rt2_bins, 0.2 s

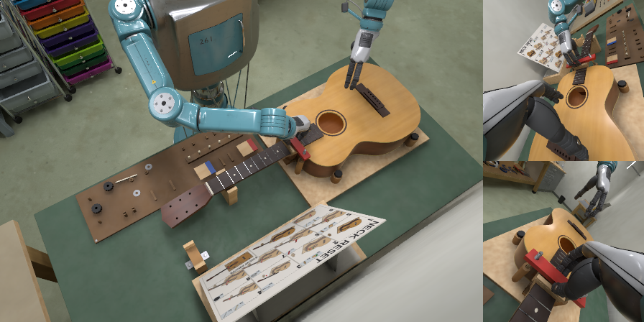R 537 38 151, 1 1 -100, -1 100 1, 22, tips 14 28 124, 24 65 126, 6 65 126. L 461 303 229, 0 0 -100, -71 71 0, 96, tips 15 12 123, 21 -106 124, 4 -106 125. Base. Camera 919 -389 1089, -38 24 -89, 52 85 0

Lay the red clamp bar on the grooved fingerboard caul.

0 128 128 133 128 128 128 186 128 126 128 128 130 128 128 130 128 128 128 128 128 128 128 0 128 128 128 128 128 128 128 128 128 128 128 128
